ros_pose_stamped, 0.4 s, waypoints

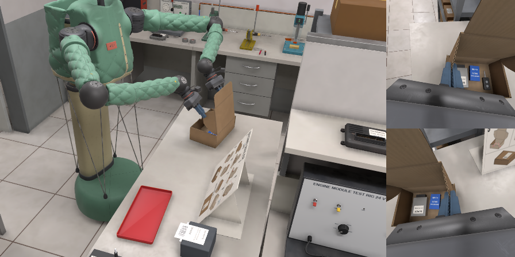R 779 -48 182, 70 12 -70, 18 -98 2, 2. L 770 195 179, 71 -6 -70, -11 -99 -3, 2. Base. Camera 1570 -1507 1180, -42 72 -55, 85 53 4
right_pose: {position: {x: 0.7788, y: -0.0485, z: 0.1821}, orientation: {x: -0.918, y: -0.089, z: -0.385, w: 0.025}}
right_gripper: {position: 0.0020}
left_pose: {position: {x: 0.7700, y: 0.1946, z: 0.1789}, orientation: {x: 0.921, y: -0.056, z: 0.384, w: 0.008}}
left_gripper: {position: 0.0023}
base: {forward: 0.0000, left: 0.0000, turn_left: 0.000}

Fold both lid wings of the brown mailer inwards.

right_pose: {position: {x: 0.7592, y: -0.0376, z: 0.1597}, orientation: {x: -0.877, y: 0.000, z: -0.481, w: 0.007}}
right_gripper: {position: 0.0002}
left_pose: {position: {x: 0.7507, y: 0.1829, z: 0.1580}, orientation: {x: 0.877, y: 0.031, z: 0.480, w: -0.011}}
left_gripper: {position: 0.0000}
